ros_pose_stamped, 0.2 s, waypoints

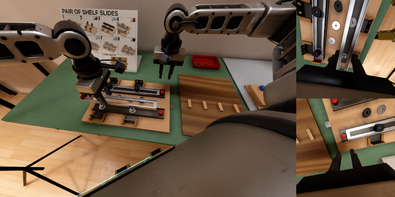R 389 -247 86, 0 1 -100, 54 84 1, 29. L 381 22 82, 0 0 -100, -84 54 0, 38. Base. Head -25 54. Camera 106 -31 392, 53 -24 -81, -42 -91 0
right_pose: {position: {x: 0.3889, y: -0.2470, z: 0.0857}, orientation: {x: -0.281, y: -0.960, z: -0.003, w: 0.001}}
right_gripper: {position: 0.0288}
left_pose: {position: {x: 0.3812, y: 0.0223, z: 0.0820}, orientation: {x: 0.482, y: -0.876, z: -0.001, w: 0.000}}
left_gripper: {position: 0.0382}
base: {forward: 0.0000, left: 0.0000, turn_left: 0.000}
head: {pan: -0.433, tilt: 0.950}

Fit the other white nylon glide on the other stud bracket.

right_pose: {position: {x: 0.3889, y: -0.2492, z: 0.0767}, orientation: {x: -0.281, y: -0.960, z: -0.001, w: 0.000}}
left_pose: {position: {x: 0.3766, y: 0.0146, z: 0.0640}, orientation: {x: 0.481, y: -0.877, z: 0.001, w: 0.002}}
left_gripper: {position: 0.0298}
base: {forward: -0.0001, left: 0.0000, turn_left: 0.000}
head: {pan: -0.432, tilt: 0.949}
